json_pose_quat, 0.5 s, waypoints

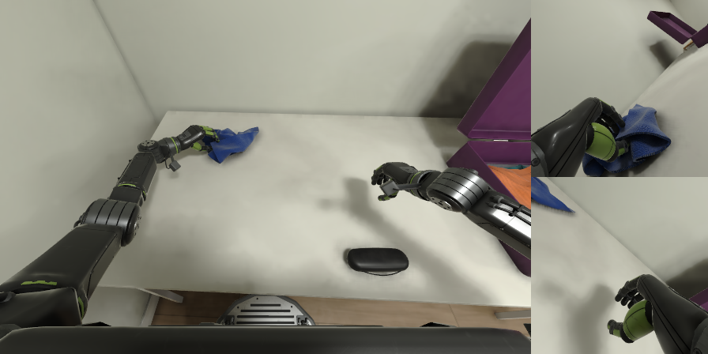R 430 -334 101, 11 -1 -99, 99 0 11, 35, tips 15 22 124, 21 72 125, 4 72 125, -13 72 122, -27 74 109. L 684 205 48, 43 -51 -75, -50 56 -66, 19, tips 15 -30 124, 21 -64 125, 4 -62 125, -12 -62 122, -28 -64 109. Base. Head 0 52. Camera 98 -1 585, 62 0 -79, 0 -100 0
{"right": {"position": [0.430, -0.334, 0.101], "rotation": [0.045, 0.705, 0.707, 0.036], "gripper": 0.035, "thumb": [0.015, 0.022, 0.124], "index": [0.021, 0.072, 0.125], "middle": [0.004, 0.072, 0.125], "ring": [-0.013, 0.072, 0.122], "little": [-0.027, 0.074, 0.109]}, "left": {"position": [0.684, 0.205, 0.048], "rotation": [0.120, -0.331, 0.874, -0.334], "gripper": 0.019, "thumb": [0.015, -0.030, 0.124], "index": [0.021, -0.064, 0.125], "middle": [0.004, -0.062, 0.125], "ring": [-0.012, -0.062, 0.122], "little": [-0.028, -0.064, 0.109]}, "base": [0.000, 0.000, 0.000], "head": [0.001, 0.906]}

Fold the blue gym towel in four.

{"right": {"thumb": [0.015, 0.021, 0.124], "ring": [-0.012, 0.072, 0.121]}, "left": {"gripper": 0.003, "thumb": [0.015, -0.037, 0.124], "index": [0.021, -0.057, 0.125], "middle": [0.004, -0.052, 0.125], "ring": [-0.012, -0.053, 0.122], "little": [-0.028, -0.055, 0.109]}, "head": [-0.001, 0.907]}
